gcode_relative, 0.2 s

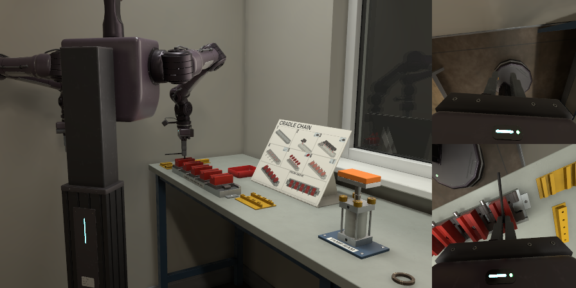R 535 -63 99, 0 0 -100, 89 46 0, 4. L 285 370 141, 0 0 -100, 57 -82 0, 26. Base. Camera -1213 -740 471, 94 28 -17, 29 -96 0

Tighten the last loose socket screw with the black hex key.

T1 G91 G1 X0.1 Y0.6 Z-2.5 A0.0 B0.0 C0.0 S0.4
